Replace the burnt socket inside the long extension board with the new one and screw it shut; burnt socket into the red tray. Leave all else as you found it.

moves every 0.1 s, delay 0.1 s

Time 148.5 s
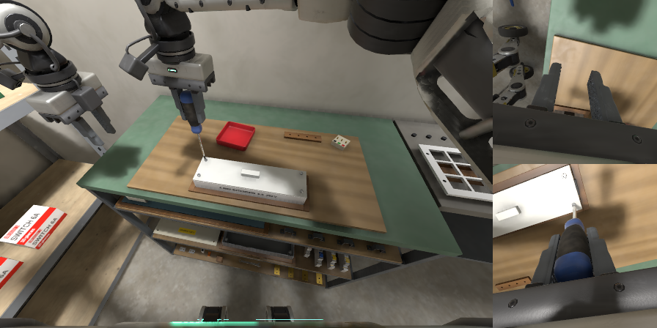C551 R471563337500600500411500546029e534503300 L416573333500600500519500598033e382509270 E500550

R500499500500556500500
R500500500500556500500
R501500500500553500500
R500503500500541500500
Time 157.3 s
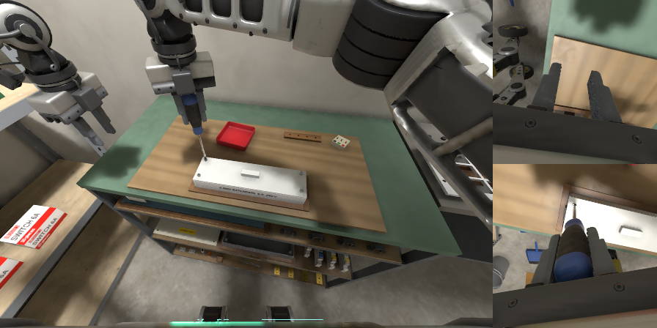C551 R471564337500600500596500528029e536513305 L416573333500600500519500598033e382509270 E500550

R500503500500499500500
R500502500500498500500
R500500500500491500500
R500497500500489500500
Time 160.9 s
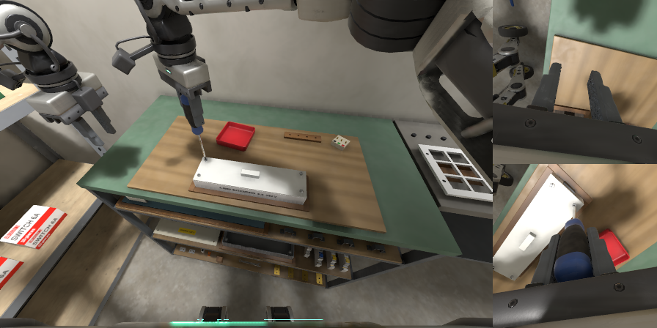C551 R471564337500600500418500557029e533503301 L416574333500600500519500598033e382509270 E500550

R500503500500443500500
R500503500500443500500
R500503500500443500500
R500503500500443500500
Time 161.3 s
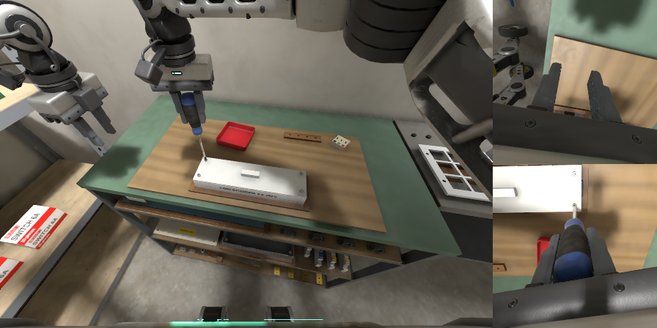C551 R471564336501600500403501477029e534506302 L416573333500600500519500598033e382509270 E500550

R500503500499443500500
R500503500499443500500e502504501
R500503500500443500500
R500503500500443501500
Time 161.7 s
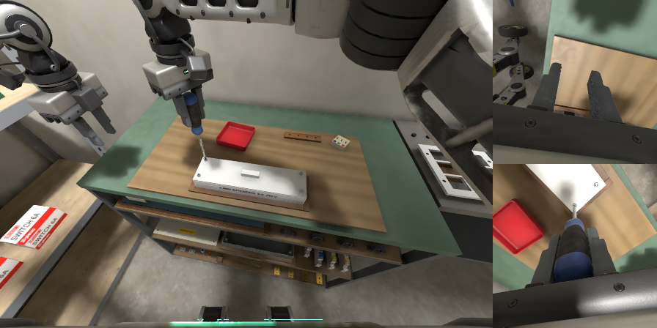C551 R471564336501600501451501413029e535507303 L416573333500600500519500598033e382509270 E500550

R501503500499443500500
R501503500499443500500
R500503500500443500500
R500503500500443500500
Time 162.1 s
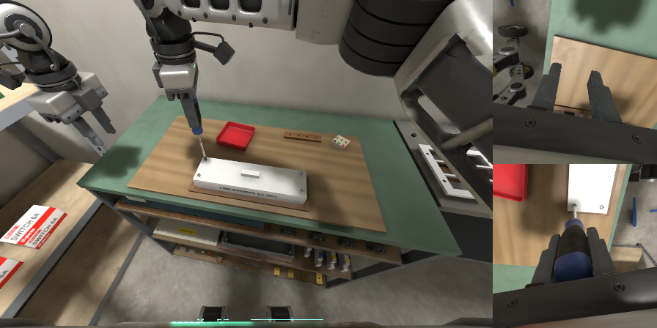C551 R471564336500600501531500405029e536510304 L416573333500600500519500598033e382509270 E500550

R500503501499443500500
R501503501499443500500
R500503500500443500500
R500503500500443500500
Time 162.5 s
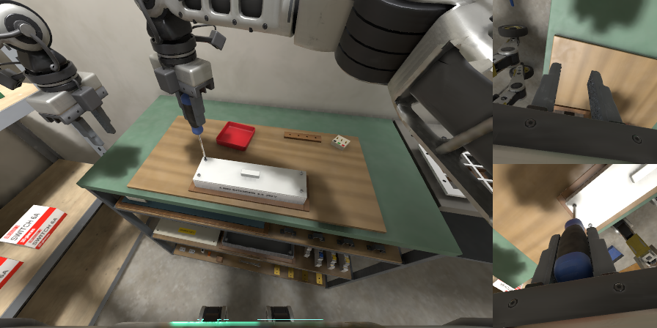C551 R471564336500600500591500459029e536512304 L416573333500600500519500598033e382509270 E500550

R500503501500443500500
R500503501499447500500
R500503501500466500500
R500503500500487500500
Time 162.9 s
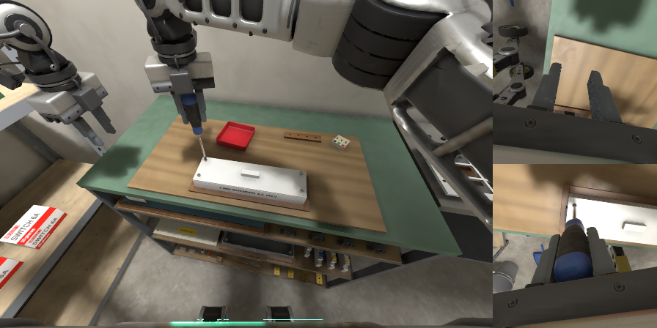C551 R471564336500600500596500527029e536514305 L416573333500600500519500598033e382509270 E500550

R500503500500497500500
hold
R500502500
R500501500
R500499500
R500496500
R500493500
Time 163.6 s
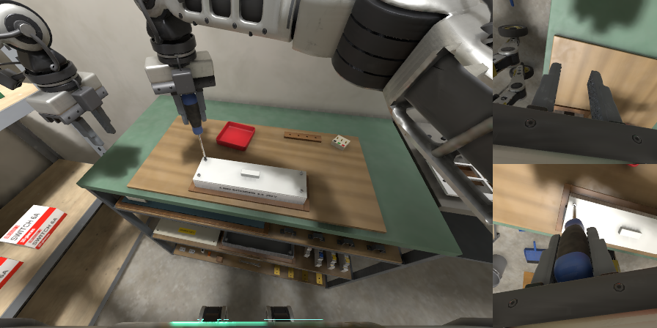C551 R471563336500600500596500529029e536513304 L416573333500600500519500598033e382509270 E500550

R500488500
R502482500
R509472499500501500500
R519467497500504500500
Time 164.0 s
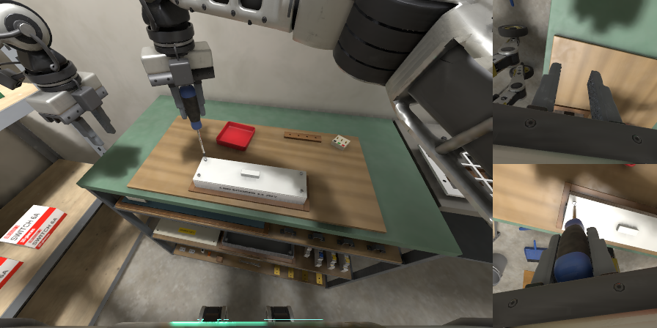C551 R472557336500600500596500529029e537509304 L416573333500600500519500598033e382509270 E500550

R533477493500507500500
R545491490500510500500e551489504 L502500500
R552498490499511500500e557493502 L508502499e501504503
R553500490499511500500e556496498 L518503498e502506507
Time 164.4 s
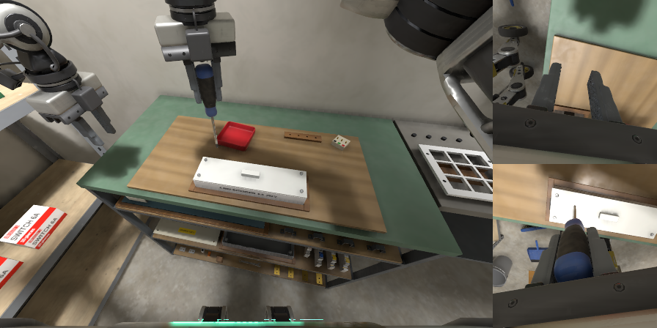C551 R487549333500600501598500518029e556504305 L417573333500600500519500598033e382510270 E500550

R552500489499511500500 L532506497
R552500489499511500500 L544508496
R553500490500511500500 L551509495
R552500490500511499500 L553509494
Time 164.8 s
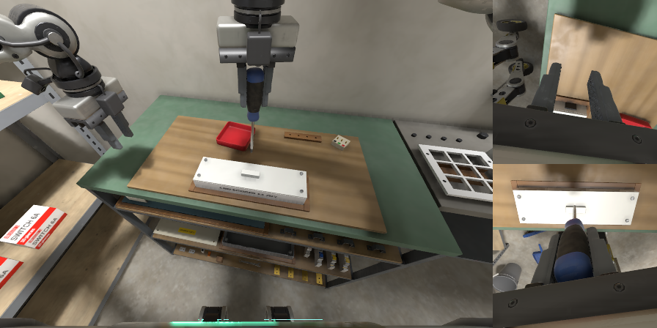C551 R510549329499600500600501501029e579505301 L432576331500600500519500598033e387509278 E500550

R551500489499510499500 L553509494
R552500489499510500500 L553510494e530492528
R552500490500511500500 L553510494
R552500490500511500500e540504471 L553509495
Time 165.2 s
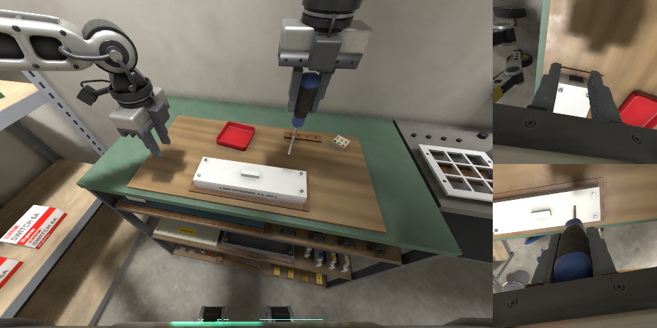C551 R532549324499600500599501486029e599507291 L455581328500600500519500598033e400506290 E500550

R551500490500511499500 L553509495
R551500489500511499500 L554510495
R552500489499511500500 L554510494
R552500490499510500500 L553509494e548498518
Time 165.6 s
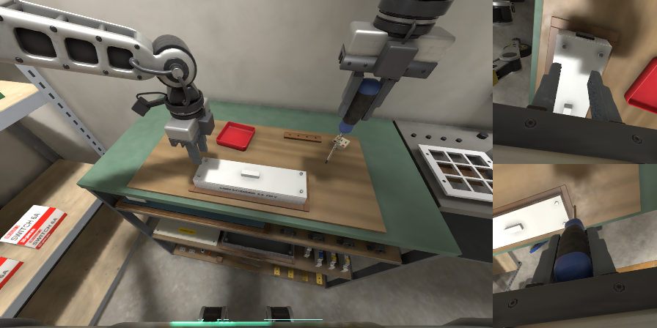C551 R555549319500600501595500469029e615511277 L478585326500600500519500598033e418507301 E500550

R550500491500510500500 L551509495e548498514
R546500491500510499500 L548508496
R534499492500508499500 L537506496
R521499495500504500500 L523504497
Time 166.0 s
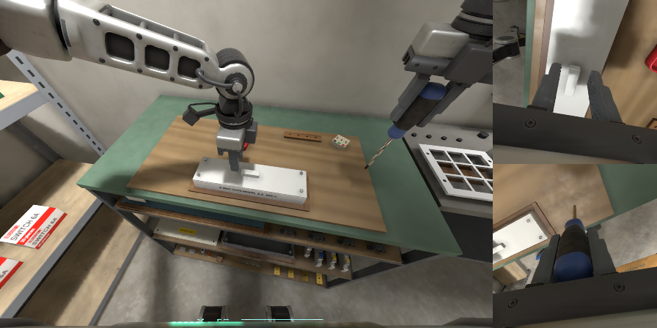C551 R575549315500600500589500455029e623516264 L500588324500600500519500598033e436507306 E500550

R510500498500502500500 L510502499
R503500500 L503501500
hold
hold
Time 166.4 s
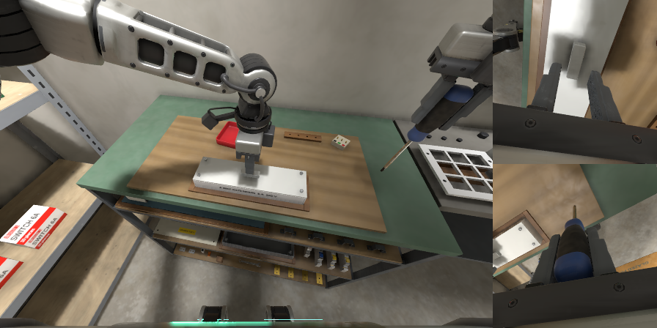C551 R580549314500600500588500453029e624517262 L504589323500600500519500598033e439508306 E500550

L499505500
L499510501
L499515501
L499517501
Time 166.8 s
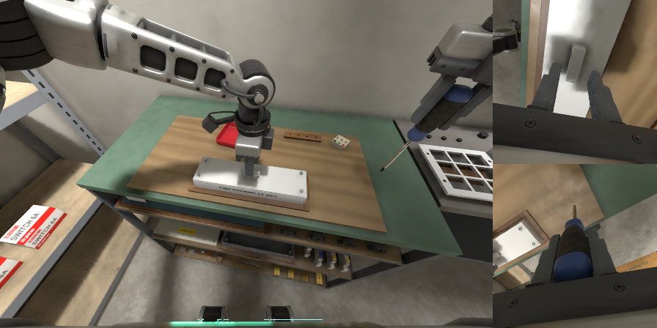C551 R579549314500600500588500453029e624517262 L504593323500600500519500598033e439510307 E500550

L499515500
L500511500
L500507499
hold
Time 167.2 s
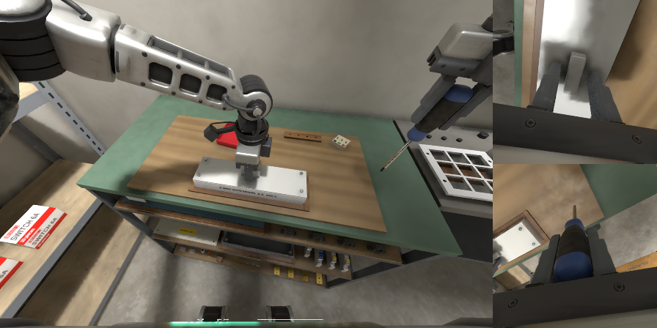C551 R579549314500600500588500453029e624517262 L503598323500600500519500598033e440513307 E500550

L500500500
L500499500500500500467
hold
L500500500
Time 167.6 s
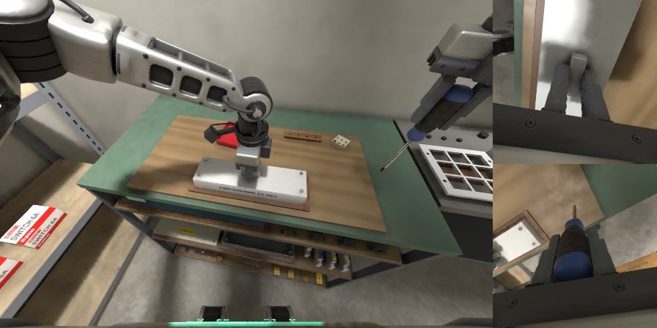C551 R579549314500600500588500453029e624517262 L503598323500600500519500598015e440513307 E500550

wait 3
L500496500
L500493500
L500491500
L500492500
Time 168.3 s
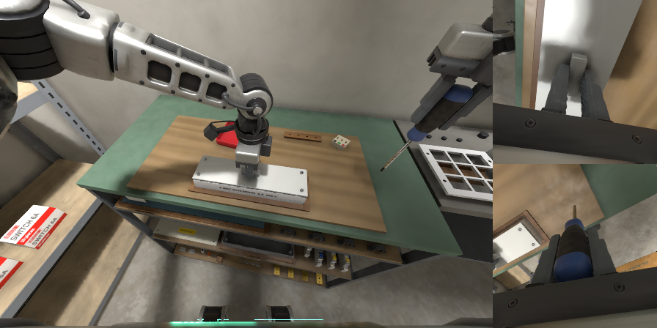C551 R579549314500600500588500453029e624517262 L503596323500600500519500598015e439511307 E500550

L500495500
hold
hold
L495495501500501500500
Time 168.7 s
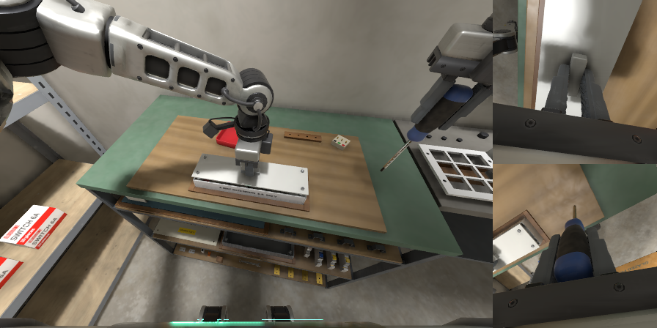C551 R579549314500600500588500453029e624517262 L503595323500600500519500598015e439511307 E500550

L488491501500503500500
L473492503500507500500
L458497504500511500500
L449500505500513500500
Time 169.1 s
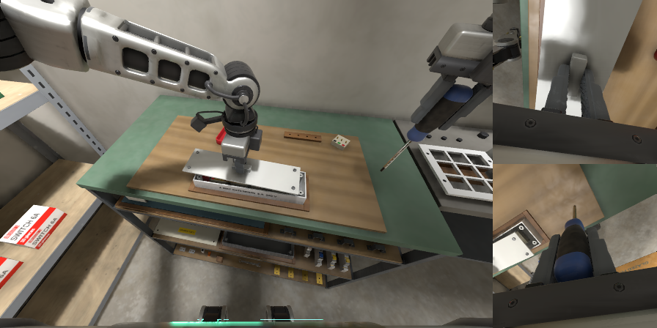C551 R579549314500600500588500453029e624517262 L492592325500600500529500596015e429509305 E500550

L446500505500514500500
L446500505500514500500
L447500505500514501500
L447500505500514501500e462500478
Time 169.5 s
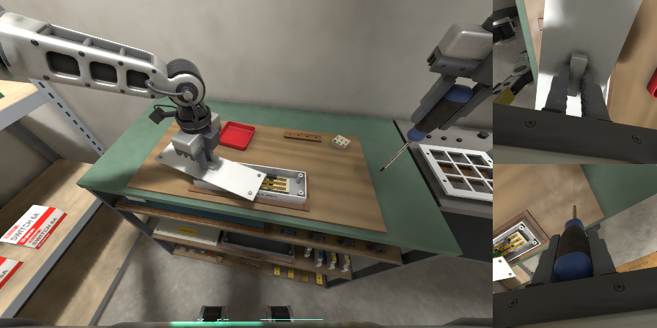C551 R579549314500600500588500453029e624517262 L469592327500600500548500588015e409510297 E500550

L447499505500514500500e464501476
L447499505500515500500e465504474
L446500505500515501500e468506473
L446500506500514501500e471508473
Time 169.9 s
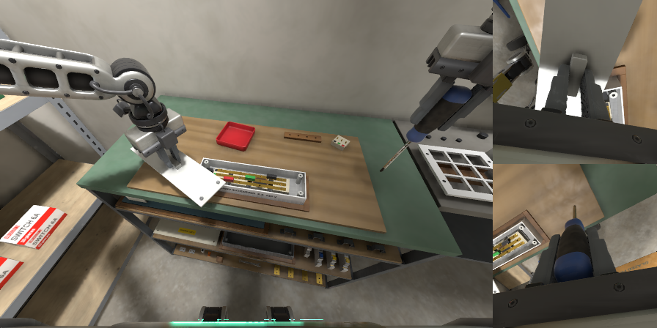C551 R579549314500600500588500453029e624517262 L446592329500600500566500575015e394512286 E500550

L449501505500513500500e475510475
L460509504500511500500e481514481
L472518503500508501500e489516490
L487525502
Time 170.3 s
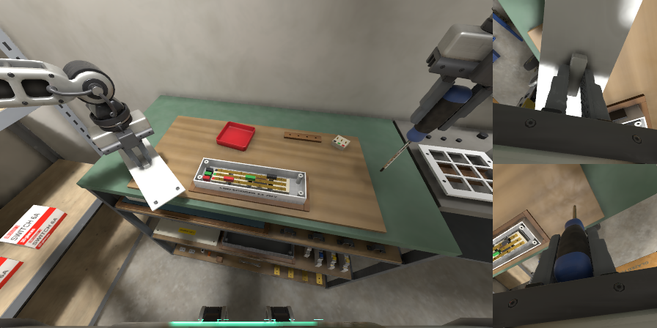C551 R579549314500600500588500453029e624517262 L428596331500600500577500563015e385518278 E500550

L496527501
L500522500
L501514500
L501509500
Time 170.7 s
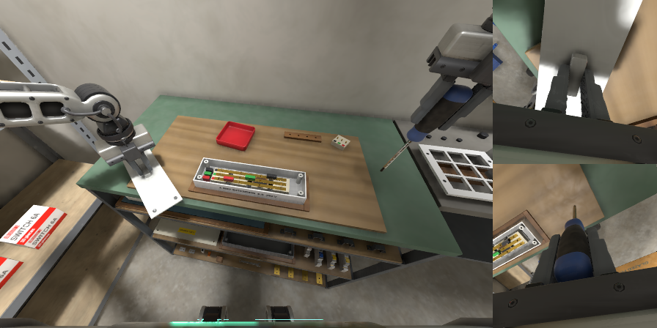C551 R579549314500600500588500453029e624517262 L427605331500600500578500563015e386521280 E500550

L500508500
L500505500
hold
hold
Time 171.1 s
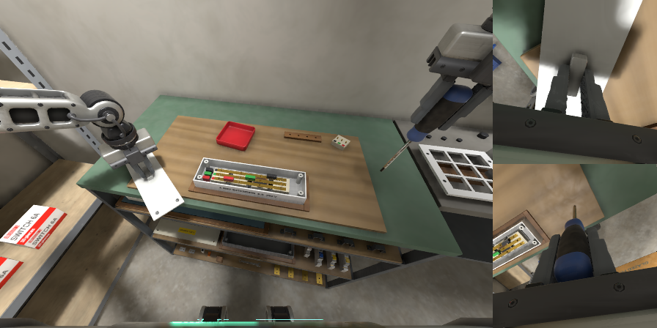C551 R579549314500600500588500453029e624517262 L427608331500600500578500563015e386522280 E500550

hold
L500500500500500500518
hold
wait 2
L500496500
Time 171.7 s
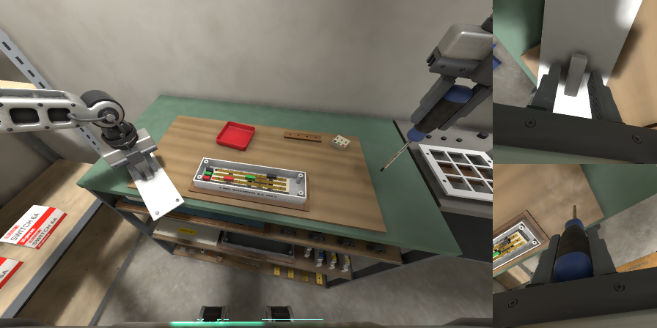C551 R579549314500600500588500453029e624517262 L427608331500600500578500563033e386522280 E500550

L500489500
L503480500
L508474499500499500500
L520477498500496500497
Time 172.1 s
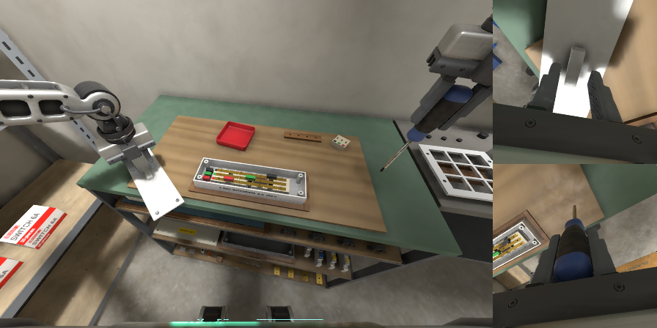C551 R579549314500600500588500453029e624517262 L429600331500600500577500563033e386520279 E500550

L537487497500492500500e515488516
L548495497500489500500
L553499496500488500500
L553500496500488500497
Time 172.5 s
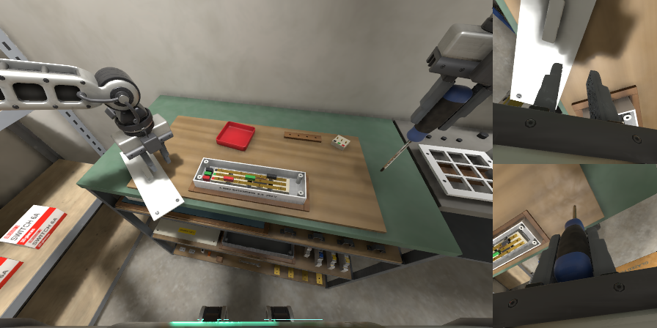C551 R579549314500600500588500453029e624517262 L447596330500600500567500574030e394516288 E500550

L553500496500488499500
L553500497500488499500
L553500496500488500500
L553500496500488500496e542497522
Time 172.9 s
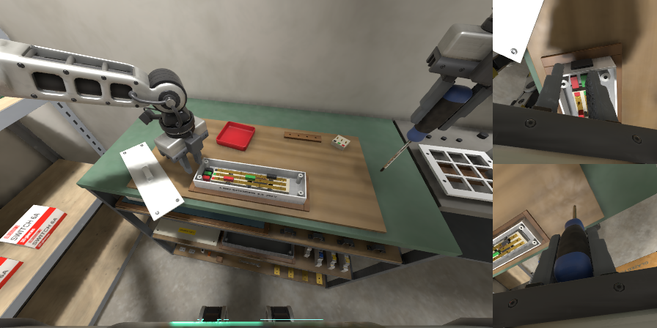C551 R579549314500600500588500453029e624517262 L471596328500600500553500585027e410516299 E500550

L553500496500488500500e544497519
L553500497500488499500e544500516
L553500497500488499500
L552500496500488500497
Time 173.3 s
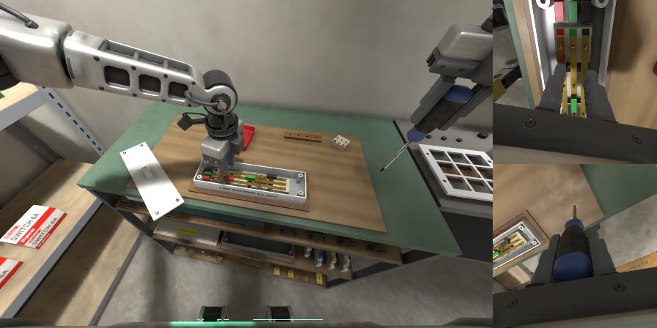C551 R579549314500600500588500453029e624517262 L494597326500600500537500593023e430515306 E500550

L552500496500489500500
L549502496501489499500
L544507497501490499500
L531511498500493500500
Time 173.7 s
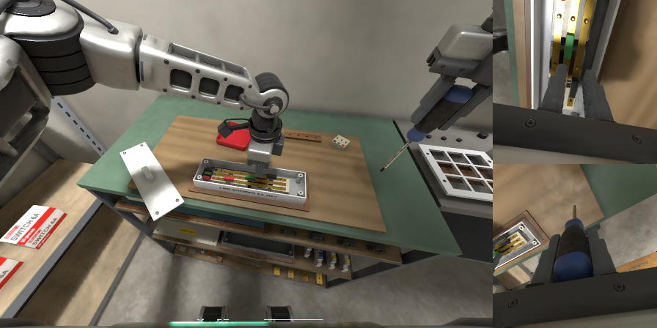C551 R579549314500600500588500453029e624517262 L515598325500600500521500598020e449518308 E500550

L514515499
L502513500
L499506501
hold
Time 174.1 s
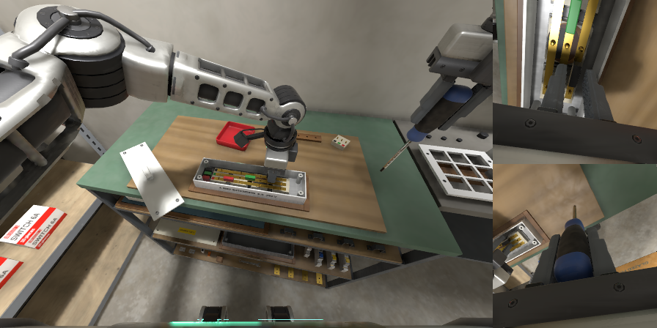C551 R579549314500600500588500453029e624517262 L518603324500600500519500598020e453522308 E500550

L500500500
L500500500500500500480
hold
hold
hold
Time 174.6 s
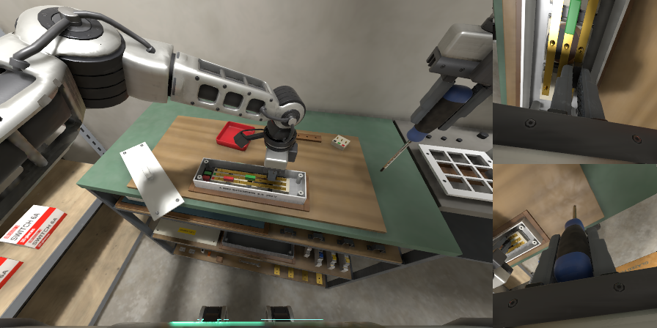C551 R579549314500600500588500453029e624517262 L518603324500600500519500598008e453522308 E500550

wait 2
L500495500
L500489501
L502484509
L505484520
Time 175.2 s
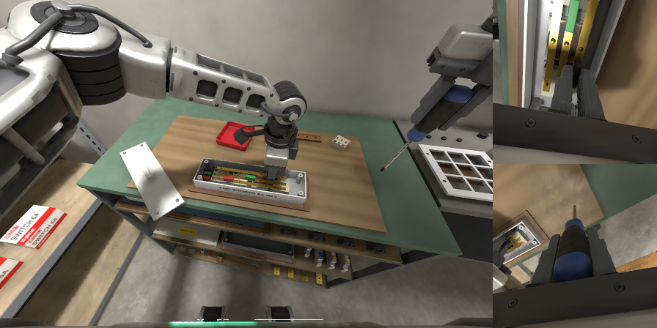C551 R579549314500600500588500453029e624517262 L519599326500600500519500598008e453520308 E500550

L509493532
L510506537
L507520525
L503528511
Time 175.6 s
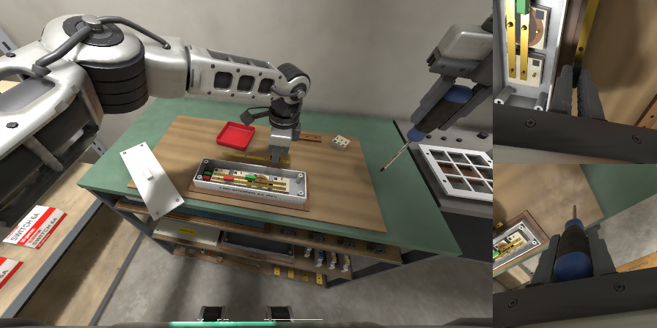C551 R579549314500600500588500453029e624517262 L522600338499600499519501598008e460525307 E500550

L501525502501501499500
L500517500
L499508500
hold
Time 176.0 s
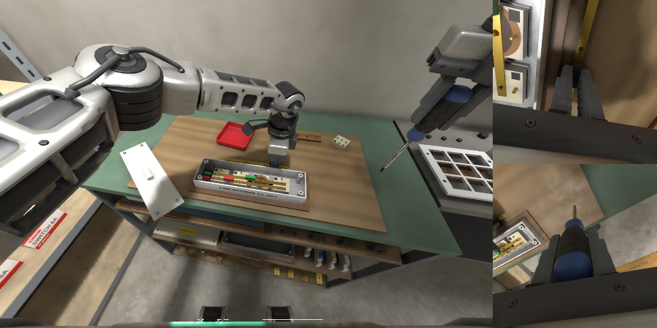C551 R579549314500600500588500453029e624517262 L522608339500600500520500598008e462530307 E500550

hold
L500500500500500500511
hold
hold
hold
